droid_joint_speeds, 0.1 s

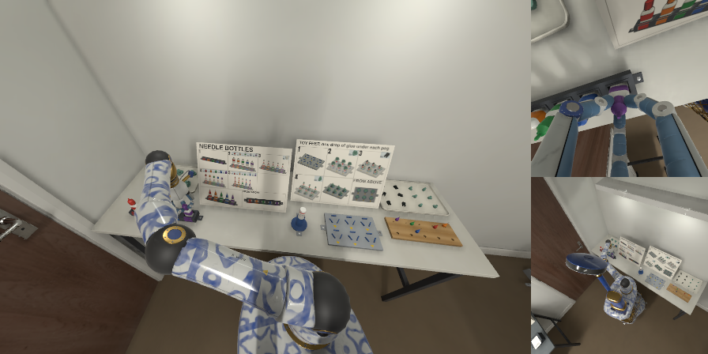R joints -71 72 -74 64 67 85 167, 505 387 871, -2 0 -100, -92 -40 1, 17, tips 0 -17 146, 14 7 146, -14 8 146. Torso joints 483. Base. Camera 18 135 1507, 67 -14 -73, -20 -98 0

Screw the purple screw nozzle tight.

[0.00, 0.01, 0.00, -0.03, -0.02, 0.02, 0.07, 0.89, 0.000, -0.030, 0.010, 0.025, 0.016, 0.010, -0.027, 0.015, 0.010, 0.000, 0.000, 0.000, 0.00]
